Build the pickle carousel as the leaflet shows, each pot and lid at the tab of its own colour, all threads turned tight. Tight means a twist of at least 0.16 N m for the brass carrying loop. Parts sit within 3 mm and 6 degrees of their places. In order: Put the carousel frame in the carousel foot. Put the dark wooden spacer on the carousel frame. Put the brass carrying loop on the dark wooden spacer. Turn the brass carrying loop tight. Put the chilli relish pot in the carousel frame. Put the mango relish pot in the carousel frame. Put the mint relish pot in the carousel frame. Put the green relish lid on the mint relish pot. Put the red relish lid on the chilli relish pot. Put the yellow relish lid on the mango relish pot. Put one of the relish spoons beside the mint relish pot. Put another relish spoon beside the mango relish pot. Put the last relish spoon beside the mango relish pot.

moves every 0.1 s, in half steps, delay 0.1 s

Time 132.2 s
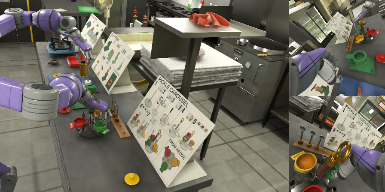C529 R468663476505600501599494515026t515526624i524567625m506567625r490540565e439595398 L428634572500600500407501538033t515477624i524430625m506430625r490460566e332589589

Rr500500501
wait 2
R499478498t500498500i500502500m500502500
R495452498501502502500
R482426492503506501500i500502500
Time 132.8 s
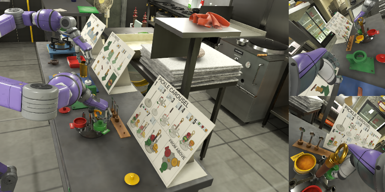C529 R468658476505600501599495515029t515525624i524568625m506569625r490540566e438593397 L428634572500600500408501538033t515477624i524430625m506430625r490460566e332589589

R469412486503508501500
R463402482504510500500e484456480
R461404481504510500500e484454480
R461402481503512501500
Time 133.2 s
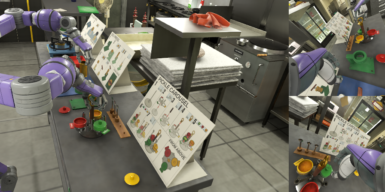C529 R461639472505600504600494508030t515525624i524569625m506569625r490540566e435585392 L428635572500600500408501538033t515477624i524430625m506430625r490460566e332589589

R461402481503512501500
R460410485503512501500
R459422492504512500500
R459454509504512500500
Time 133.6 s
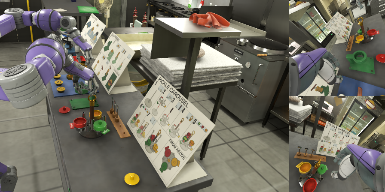C529 R452619469506600507600494498030t515525624i524569625m506569625r490540566e432577391 L428634572500600500407501538033t515477624i524430625m506430625r490460566e332589589

R457494529504514500500e512472544
R456532548504516500500e525480572
R453558562506518498500e533492599
R451568570507518497500e529490611
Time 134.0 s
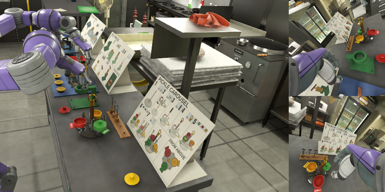C529 R442624478508599510599494486030t515525624i524569625m506569625r490540566e437573405 L428634572500600500407500538033t515477624i524430625m506430625r490460566e332589589

R453568569508518499500e516484618
R452566567506518500500e506482624
R452570567506518500500e495486630
R454568566507518497500e488502628
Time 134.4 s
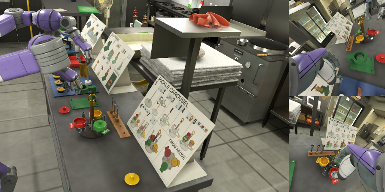C529 R432639493510599514596494473030t515525624i524569625m506569625r490540566e438570432 L428635572500600500407500538033t515477624i524430625m506430625r490460566e332589589

R452568567507518497500e485522625
R454566564508516499500
R454566566508516499500
R454568566508518499500
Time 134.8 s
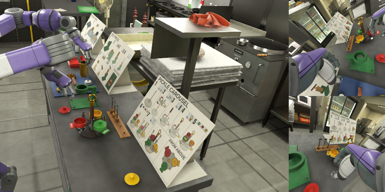C529 R422654507514597518592494460030t515525624i524569625m506569625r490540566e434578457 L428634572500600500407500538033t515477624i524430625m506430625r490460566e332589589

R454568564507518497500e474590584
R463566550506512498500e482606556
R476560533504508500500e489598528
R490534514e495556508
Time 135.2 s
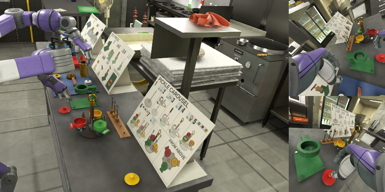C529 R414668519517597520587495451030t515525624i524569625m506569625r490540566e430598471 L428634572500600500407501538033t515477624i524430625m506430625r490460566e332589589

hold
hold
hold
R502518499e501524497
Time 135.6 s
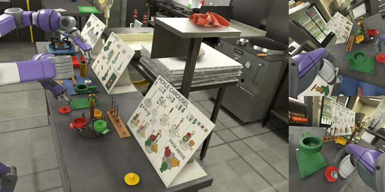C529 R414669519517596520587495451030t515525624i524569625m506569625r490540566e430600471 L428634572500600500407501538033t515477624i524430625m506430625r490460566e332589589

R502536499e500548496
R500544500e499558492
R500538500e497552493
R499524498e498534494
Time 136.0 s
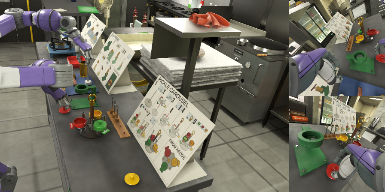C529 R414677519517597520587495451030t515525624i524569625m506569625r490540566e430611469 L428634572500600500407501538033t515477624i524430625m506430625r490460566e332589589

hold
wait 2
Rt500502500i500497500m500497500
Rt500505500i500495500m500495500
Ri500495500m500495500
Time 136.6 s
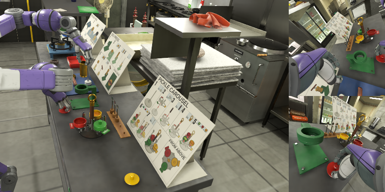C529 R414678519517596520587495451027t515525624i524568625m506568625r490540566e430612469 L428634572500600500407501538033t515477624i524430625m506430625r490460566e332589589

Rt500504500i500494500m500495500
Rt500503500i500495500m500495500
Rt500503500i500494500m500495500
Rt500503500i500494500m500495500
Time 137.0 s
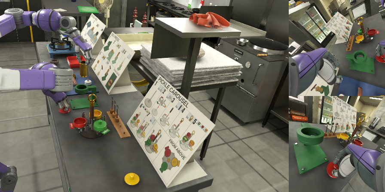C529 R414678519517596520587495451016t515531624i524561626m506561625r490540566e430612469 L428634572500600500407501538033t515477624i524430625m506430625r490460566e332589589

Rt500504500m500495500
Rt500504500m500497500
Rt500503499i499498499m500499499
Rt501507498i499496498m500497498r500500498
